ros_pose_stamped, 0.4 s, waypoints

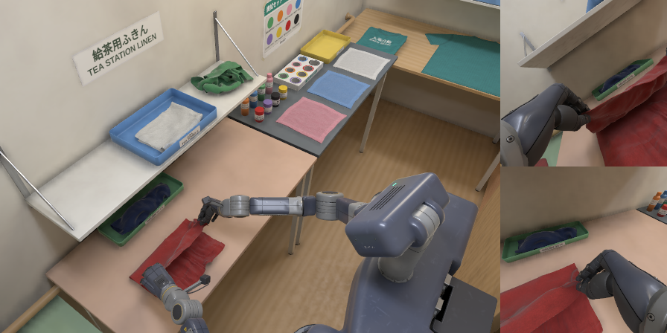R 682 -126 106, 33 45 -83, 72 -69 -8, 0, tips 14 38 125, 22 51 126, 4 52 126, -13 47 122, -28 49 109. L 657 137 122, 55 -18 -82, -81 14 -57, 0, tips 15 -40 125, 22 -52 126, 2 -48 126, -12 -47 121, -28 -49 109. Base. Camera 58 483 1279, 39 -58 -72, -83 -56 0
right_pose: {position: {x: 0.6817, y: -0.1257, z: 0.1060}, orientation: {x: -0.884, y: -0.366, z: -0.251, w: 0.150}}
right_gripper: {position: 0.0000}
right_thumb: {thumb_x: 0.0140, thumb_y: 0.0377, thumb_z: 0.1252}
right_index: {index_x: 0.0219, index_y: 0.0512, index_z: 0.1260}
right_middle: {middle_x: 0.0040, middle_y: 0.0522, middle_z: 0.1258}
right_ring: {ring_x: -0.0126, ring_y: 0.0471, ring_z: 0.1218}
right_little: {little_x: -0.0278, little_y: 0.0486, little_z: 0.1091}
left_pose: {position: {x: 0.6570, y: 0.1366, z: 0.1219}, orientation: {x: -0.606, y: 0.736, z: -0.256, w: 0.163}}
left_gripper: {position: 0.0000}
left_thumb: {thumb_x: 0.0148, thumb_y: -0.0404, thumb_z: 0.1250}
left_index: {index_x: 0.0222, index_y: -0.0520, index_z: 0.1262}
left_middle: {middle_x: 0.0020, middle_y: -0.0479, middle_z: 0.1256}
left_ring: {ring_x: -0.0122, ring_y: -0.0471, ring_z: 0.1211}
left_little: {little_x: -0.0279, little_y: -0.0491, little_z: 0.1093}
base: {forward: 0.0000, left: 0.0000, turn_left: 0.000}

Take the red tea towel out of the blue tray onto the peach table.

right_pose: {position: {x: 0.6501, y: -0.1214, z: 0.0729}, orientation: {x: -0.897, y: -0.374, z: -0.192, w: 0.132}}
right_thumb: {thumb_x: 0.0185, thumb_y: 0.0699, thumb_z: 0.1104}
right_index: {index_x: 0.0190, index_y: 0.0327, index_z: 0.1176}
right_middle: {middle_x: 0.0047, middle_y: 0.0436, middle_z: 0.1216}
right_little: {little_x: -0.0278, little_y: 0.0492, little_z: 0.1091}
left_pose: {position: {x: 0.6196, y: 0.1395, z: 0.0797}, orientation: {x: -0.614, y: 0.741, z: -0.235, w: 0.140}}
left_thumb: {thumb_x: 0.0186, thumb_y: -0.0721, thumb_z: 0.1097}
left_index: {index_x: 0.0191, index_y: -0.0334, index_z: 0.1182}
left_middle: {middle_x: 0.0049, middle_y: -0.0403, middle_z: 0.1214}
left_ring: {ring_x: -0.0122, ring_y: -0.0481, ring_z: 0.1211}
left_little: {little_x: -0.0279, little_y: -0.0490, little_z: 0.1093}
base: {forward: 0.0002, left: 0.0000, turn_left: 0.000}
